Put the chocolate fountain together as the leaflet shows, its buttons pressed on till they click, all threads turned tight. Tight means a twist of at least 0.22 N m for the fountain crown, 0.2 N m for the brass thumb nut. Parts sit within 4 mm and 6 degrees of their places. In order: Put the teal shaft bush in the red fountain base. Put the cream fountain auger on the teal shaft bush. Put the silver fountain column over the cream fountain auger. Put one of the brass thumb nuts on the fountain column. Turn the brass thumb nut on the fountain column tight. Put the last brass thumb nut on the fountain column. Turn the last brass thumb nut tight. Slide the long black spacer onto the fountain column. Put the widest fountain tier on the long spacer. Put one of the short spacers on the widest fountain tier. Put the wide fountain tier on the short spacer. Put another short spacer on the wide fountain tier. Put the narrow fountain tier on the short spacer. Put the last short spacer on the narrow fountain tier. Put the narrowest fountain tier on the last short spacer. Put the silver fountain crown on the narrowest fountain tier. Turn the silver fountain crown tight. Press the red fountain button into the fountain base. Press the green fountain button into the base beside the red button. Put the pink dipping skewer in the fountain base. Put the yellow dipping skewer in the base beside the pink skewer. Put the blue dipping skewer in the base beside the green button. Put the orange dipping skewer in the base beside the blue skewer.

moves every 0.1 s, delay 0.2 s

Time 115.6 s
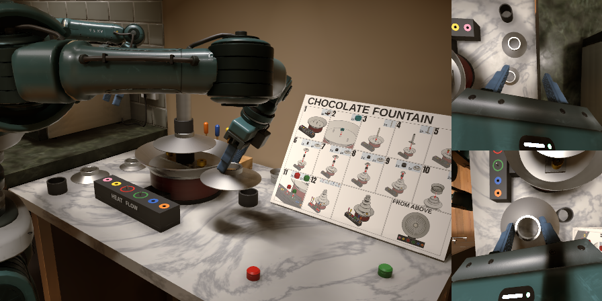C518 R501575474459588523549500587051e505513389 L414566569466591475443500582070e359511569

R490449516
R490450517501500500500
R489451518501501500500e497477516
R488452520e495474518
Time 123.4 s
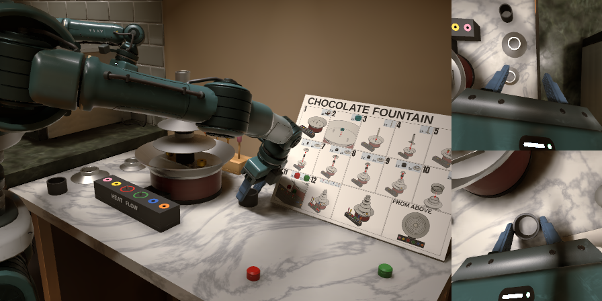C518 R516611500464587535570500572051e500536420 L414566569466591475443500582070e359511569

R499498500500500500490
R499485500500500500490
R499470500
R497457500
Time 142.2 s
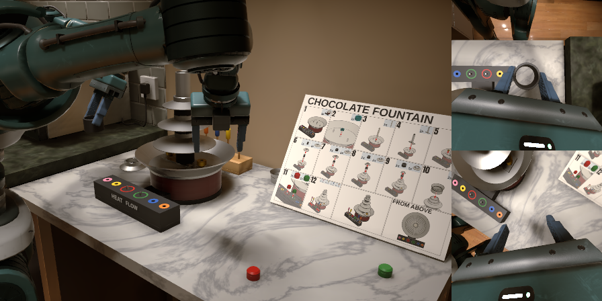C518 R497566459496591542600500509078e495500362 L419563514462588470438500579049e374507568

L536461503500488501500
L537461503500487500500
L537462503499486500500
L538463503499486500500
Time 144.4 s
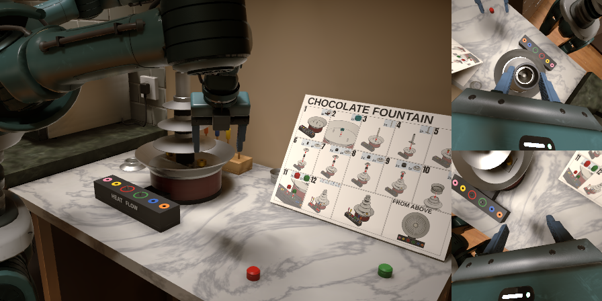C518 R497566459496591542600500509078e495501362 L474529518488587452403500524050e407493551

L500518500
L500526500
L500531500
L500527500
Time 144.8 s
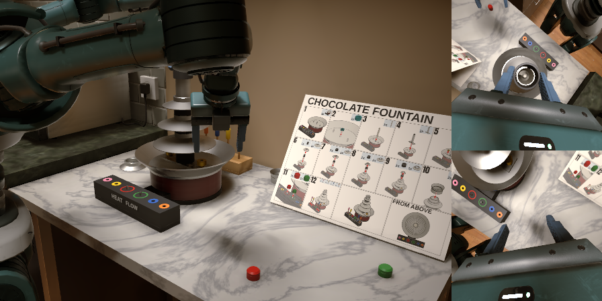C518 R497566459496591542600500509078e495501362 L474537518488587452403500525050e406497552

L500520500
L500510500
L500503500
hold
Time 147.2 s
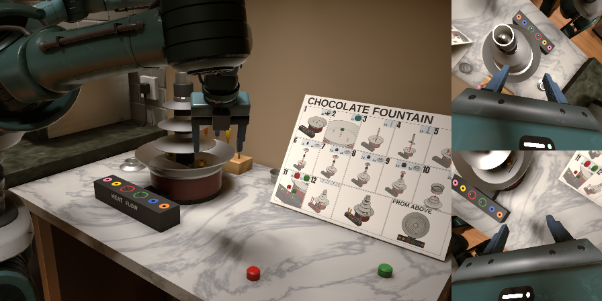C518 R497566459496591542600500509078e495501362 L461539541491592461403500524070e389497562

L470536520506502498500e467509510
L471538519505501499500
L474540517504500500500
L478544515503500500500
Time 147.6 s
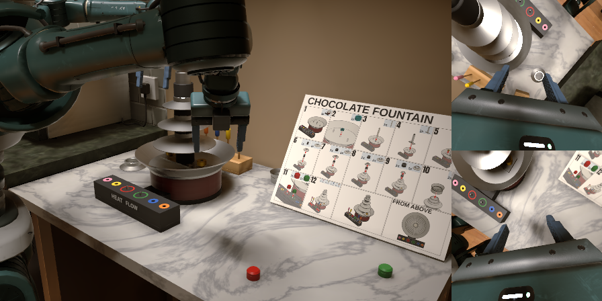C518 R497566459496591542600500509078e495501362 L447555550493595470404501526070e374502567

L481545514502500500500
L482546513502499500500
L483546512502499499500
L484546512502499499500e490512501
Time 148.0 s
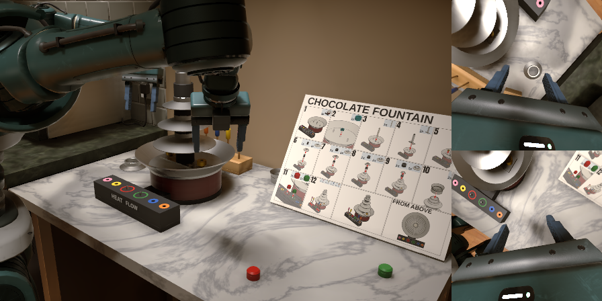C518 R497566459496591542600500509078e495501362 L437574557493596474404500526070e366510569

L485544512
L488537510501499500500
L491527507
L494516504
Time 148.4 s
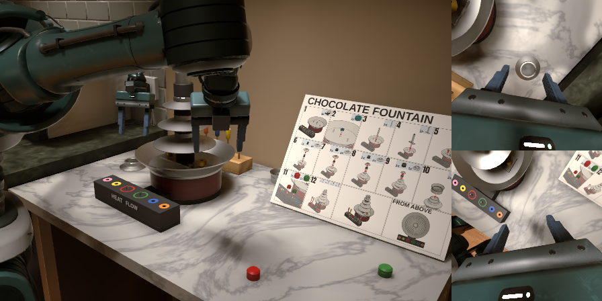C518 R497566459496591542600500509078e495501362 L431594562494597476403500525070e363516570

L498507502
hold
hold
hold
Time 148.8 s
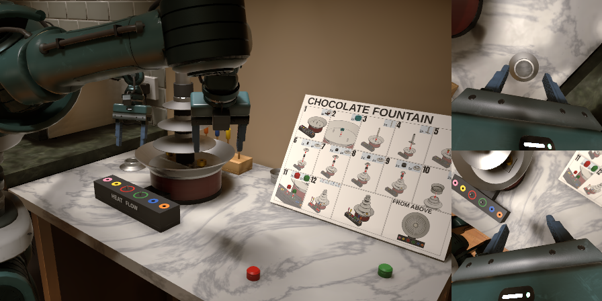C518 R497566459496591542600500509078e495501362 L429600564494597476403500524070e363518570

hold
L501508498501500500491
L502516495
L501520495
L500520497
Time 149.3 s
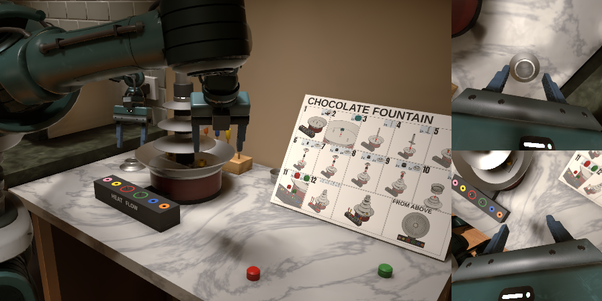C518 R497566459496591542600500509078e495501362 L429603563494597477403500525063e363518570

L500518497
L500514498
L500508499
hold
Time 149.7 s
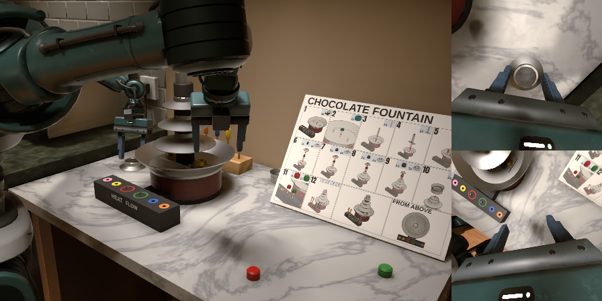C518 R497566459496591542600500509078e495501362 L429612561494597477403500525061e366522569

L500500500
hold
L500500500500500500460
L500500500500500500460
L500500500500500500460
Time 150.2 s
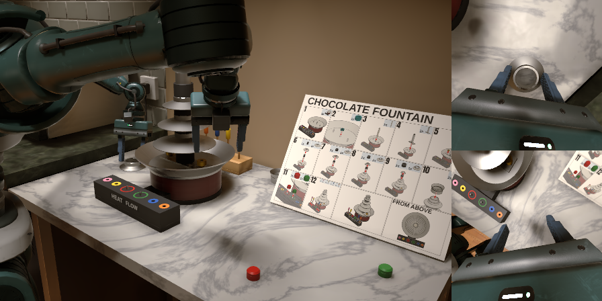C518 R497566459496591542600500509078e495501362 L429612561494597477403500524059e367523569

L500500500500500500460
L500497500500500500490
L501486499500500500490
L503472497500500500490
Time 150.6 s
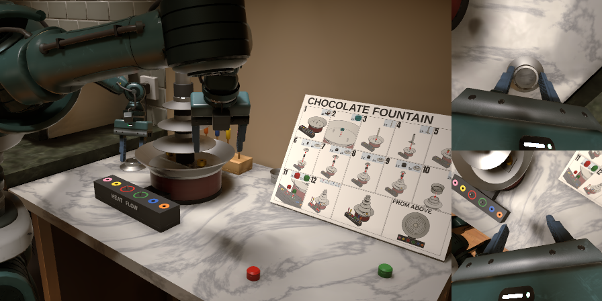C518 R497566459496591542600500509078e495501362 L429612561494597477403500524050e367523569

L505461493e495482501
L508455489
L510452487
L511453487
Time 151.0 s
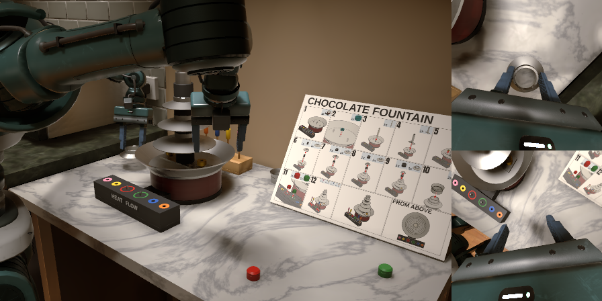C518 R497566459496591542600500509078e495501362 L431599559494597477403500524050e364518570

L511452487
L511452486e505481498
L512453486e509479497
L513453485500501500500
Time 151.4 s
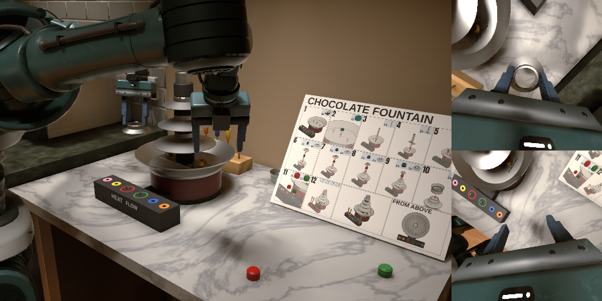C518 R497566459496591542600500509078e495501362 L436575553494597477403500524050e365508569

L514453485
L515454485
L517456484
L519456483
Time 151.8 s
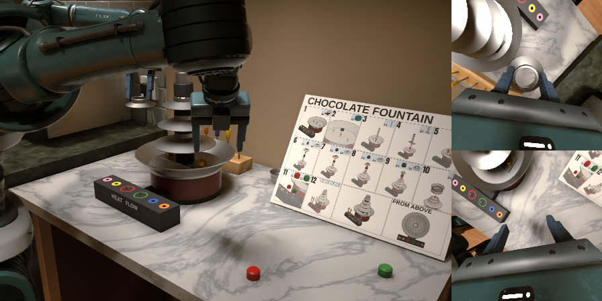C518 R497566459496591542600500509078e495501362 L442554546494597478403500525050e370500567

L522458482e523476489
L524460480501500499500
L527464477
L530469475
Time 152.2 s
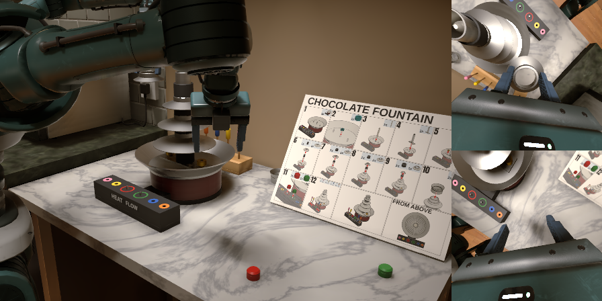C518 R497566459496591542600500509078e495501362 L451535538494597478403500525050e381490563

L533476472
L535485470499500500500
L534496470
L530506474499499500500e530499481
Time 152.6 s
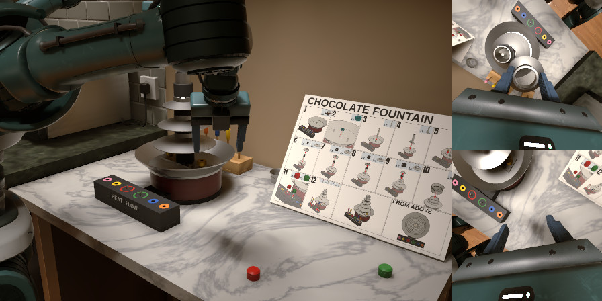C518 R497566459496591542600500509078e495501362 L465524525494597478403500525050e396485554

L520512484
L509515493
L502511499
hold
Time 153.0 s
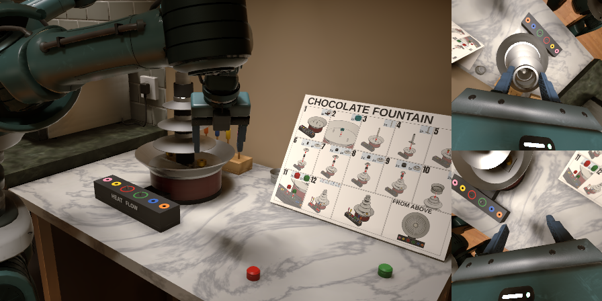C518 R497566459496591542600500509078e495501362 L474529517494597477403500524050e405486549

hold
hold
L499502500499500500508
L499505501498500500500
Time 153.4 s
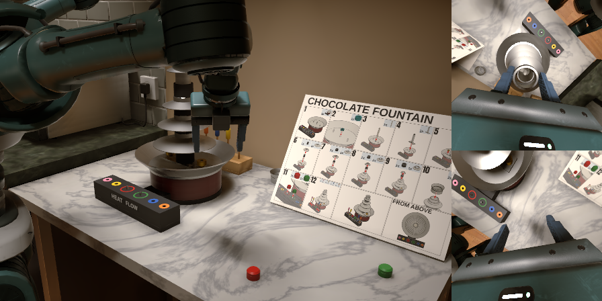C518 R497566459496591542600500509078e495501362 L474530517494597477403500524050e405486549

L499507501
L500507500
L500511500
L500515500
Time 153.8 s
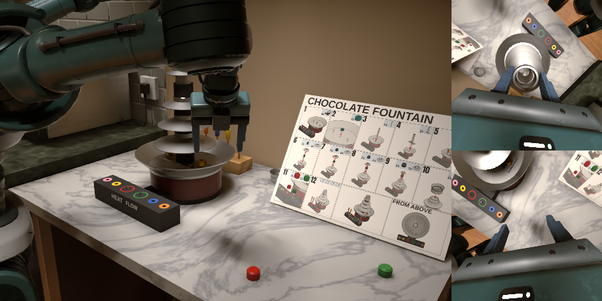C518 R497566459496591542600500509078e495501362 L474533517494597475403501524051e405488550

L500517500
L500515500
L500509500
L500503500
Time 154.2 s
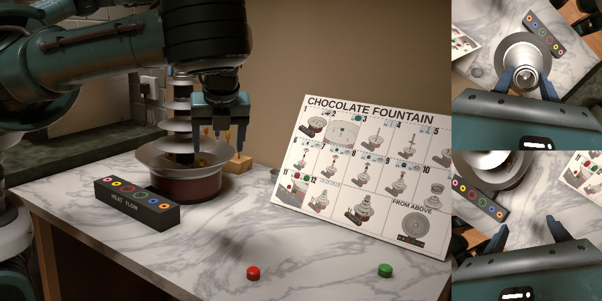C518 R497566459496591542600500509078e495501362 L474539517494597475403500524051e405490551

hold
hold
R506500504500505500500 L500503500500500500513
R512500508500511500500
R517501512501515500500
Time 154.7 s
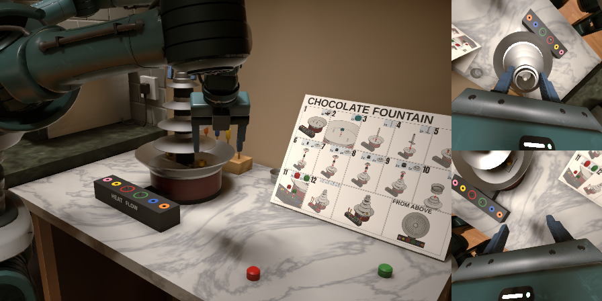C518 R497566459497591542600500508078e495501363 L474539517494597475403501524051e405491552

R519501513501517499500 L500497501
R520501513501518499500 L500485502
R520500513501518500500 L500473505
R520500513501518500500 L497471508500495500500e493485498
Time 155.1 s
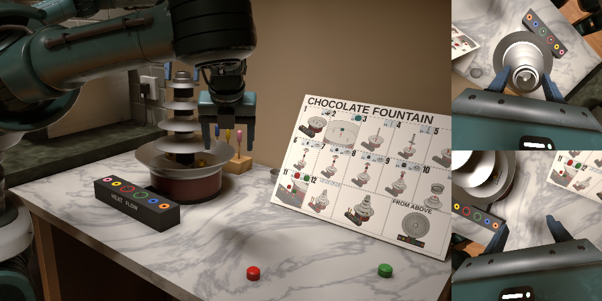C518 R505566464507590543599500485078e497499369 L474539518494597475403500524064e405490551

R520501513501517499500 L492475510500489500500
R520501512501518499500 L487484511501485500500
R519500512501518499500e503492520 L485493512502482500500
R520500512501518499500 L484500511502482500500
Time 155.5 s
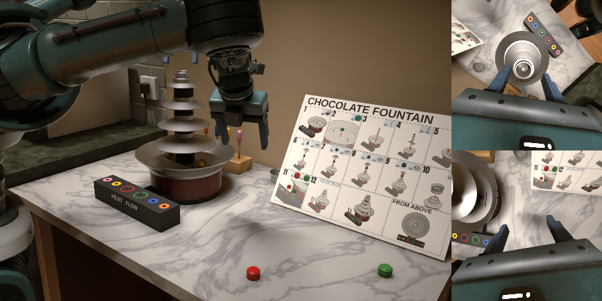C518 R514567470518590540591500459078e500497376 L472527521497597475401501513064e399485552

R520500512501518499500 L484503511501482501500
R519501512501518499500 L484505511501482501500
R520501512501518499500 L483508511502483500500
R519500512501517499500 L481511512502483501500e475498508
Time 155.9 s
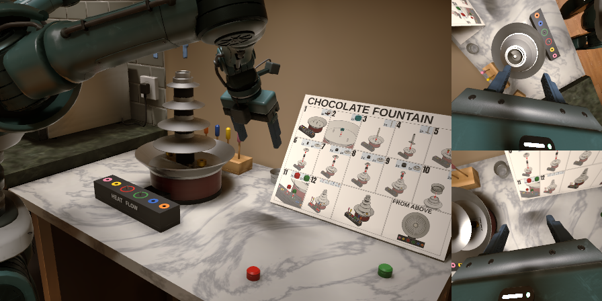C518 R521567475528589536578500438078e501494384 L466527526503597477401500489064e392484556

R519500511501517499500 L481514514502482501500
R518501510500517499500 L480517515502482501500
R517501510500516499500 L478520516502483502500
R513500509501512499500 L477523517503483502500
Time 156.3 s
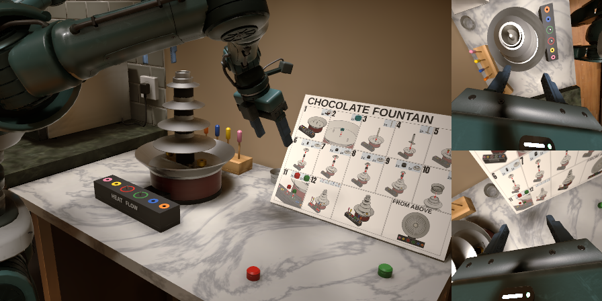C518 R531567480539588526556500417078e502494396 L457533532508598482409501459064e378485561

R509500506501508499500 L476526518503483502500
R505500502500504500500 L475528518502483502500
L475530519502482502500e474510505
L475531519502482502500
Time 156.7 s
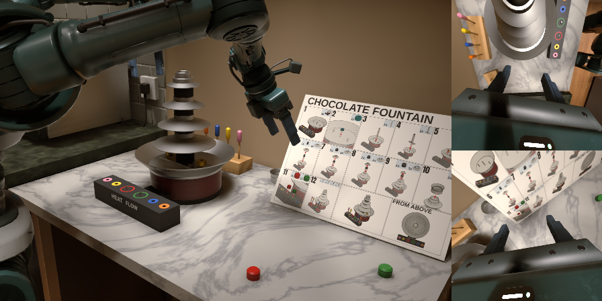C518 R536568484544588520542500409078e502495402 L446544540510599488423500437064e366490565

L475531518502483502500
L476531517501483503500
L479528517501484502500
L484522513501488502500
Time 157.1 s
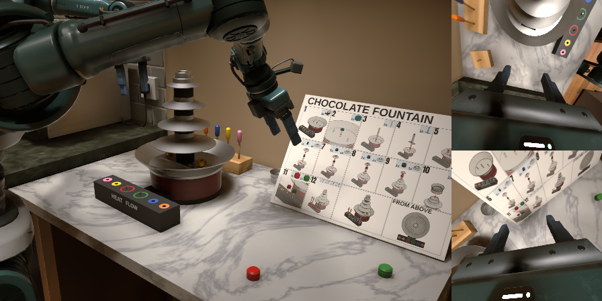C518 R536568484543588520542500409078e502495402 L435558548509599494443500418064e356496566

L488516508501492502500
L494508504501496501500
L499502502500499500500
L500500500
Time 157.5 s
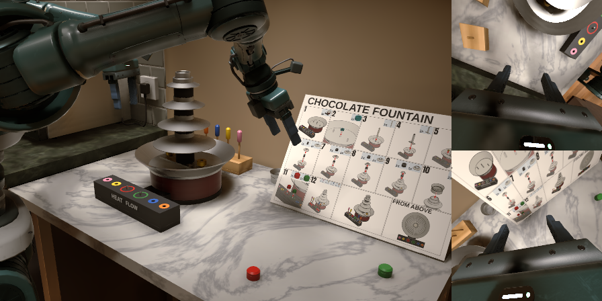C518 R536568484543588520542500409078e502495402 L429566553508600496457500410064e351499567

hold
B500500501
B502498511
B507496527
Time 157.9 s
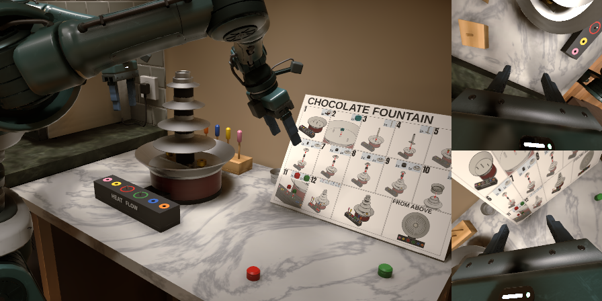C518 R536568484543588520542500409078e502495402 L429567554508600496457500410064e351499567

B512494544
B515493555
B516493559
B514494555
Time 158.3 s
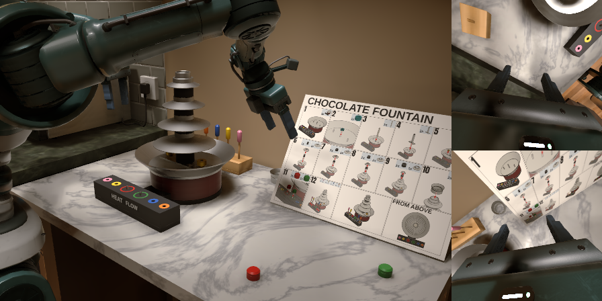C518 R535568502541588525552500415078e511495417 L420567559508600497469500405064e341499563

B511495543
B507497526
hold
hold
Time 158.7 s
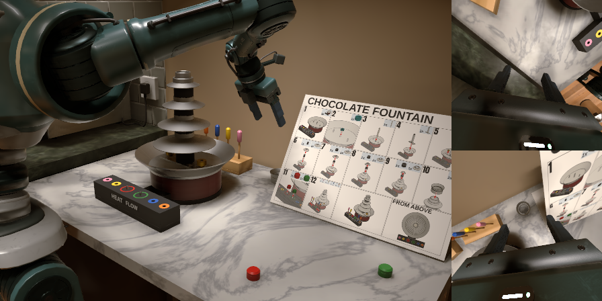C518 R530568522537588530563500422078e517495433 L409567564509600498481500402064e331499557

hold
hold
hold
R501505506501505499500
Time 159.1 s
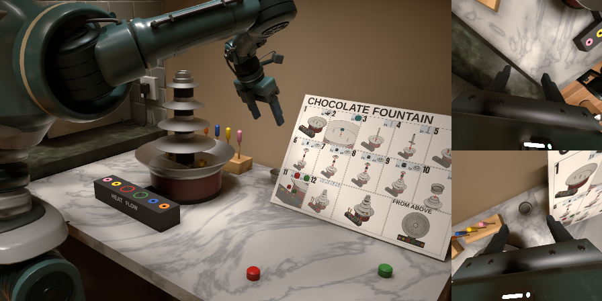C518 R530568523537588530563500422078e518495436 L408566563509600498481500402064e330499557

R503511512501510498500
R505521517501514498500
R507529520501516499500
R510538519500515500500
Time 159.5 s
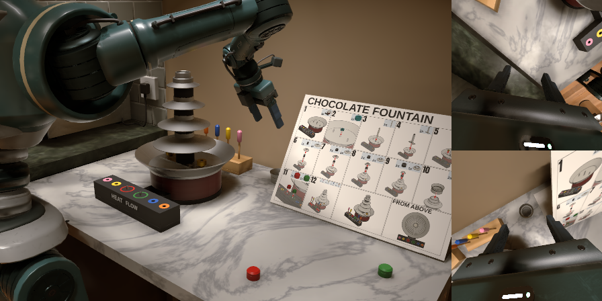C518 R531573528542587526552500415078e516498444 L408566564509600498482500402064e330499557

R512543516500514500500
R513544511500511500500
R513542506500509500500
R511533500501506499500
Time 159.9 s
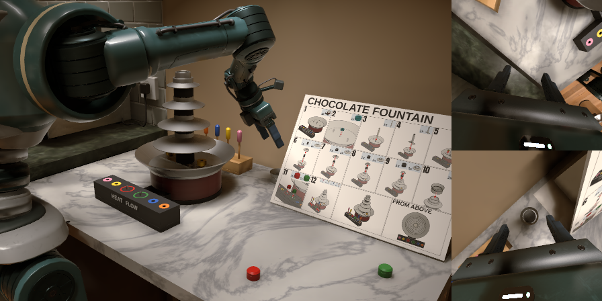C518 R536591535546587516533500406078e510511457 L408567564509600498481500402064e330499557

R508522498501503499500
R504510498
R502503499
hold
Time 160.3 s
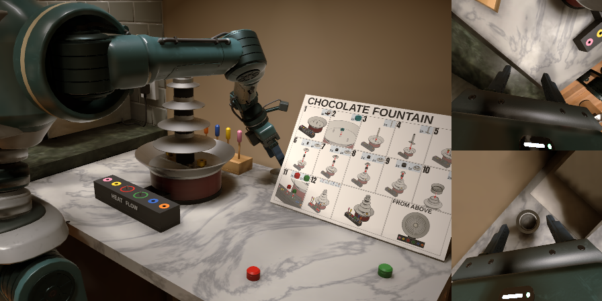C518 R540602535548587514527500404078e508519460 L409567564509600498481500402064e330499557

hold
R501509501500500500491
R501518502
R502522502
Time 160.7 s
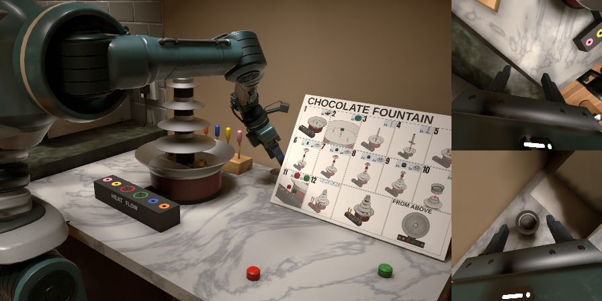C518 R540602535548587514527500404078e509519460 L408567564509600498482500402064e330499557

R504521502500500499500e494520504
R504518501
R504514501
R502508501
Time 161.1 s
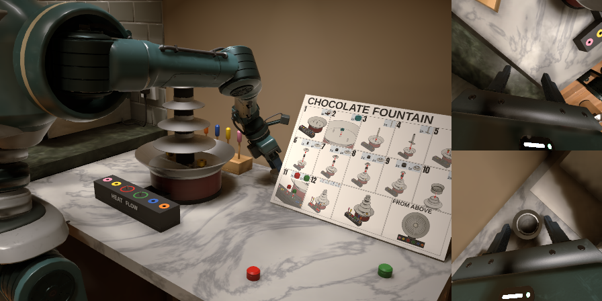C518 R542612535548586513527500404069e506528463 L408566564509600498482500402064e330499557

hold
hold
hold
R501500500500500500460
R501500500500500500460
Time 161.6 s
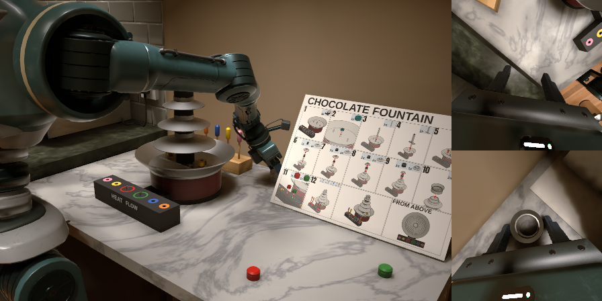C518 R542614536549586514527500404069e505530463 L408567564509600498482500402064e330499557

R500500500500500500460
R499500500500500500460
R499497500500500500490
R498486500500500500490
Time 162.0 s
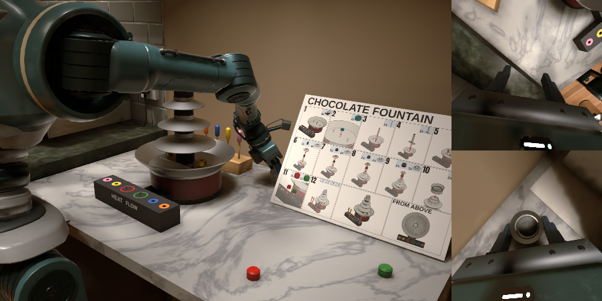C518 R542614536549586514527500404059e505530463 L408567564509600498482500402064e330499557

R497473500500500500490
R489462499
R482456497
R479454497
